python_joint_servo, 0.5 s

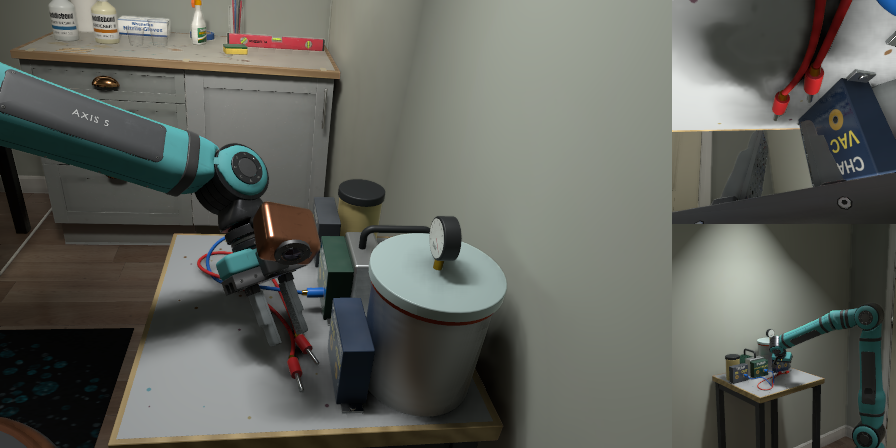R joints -32 -3 118 -50 64 102, 626 169 58, 48 -50 -72, 73 69 0, 33. Camera 700 -333 517, -4 87 -49, 99 9 9
arm.servo_j([-0.564, -0.044, 2.060, -0.867, 1.123, 1.772])
arm.gripper.move(0.033)

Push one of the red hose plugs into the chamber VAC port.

arm.servo_j([-0.533, -0.016, 2.091, -0.895, 1.065, 1.802])
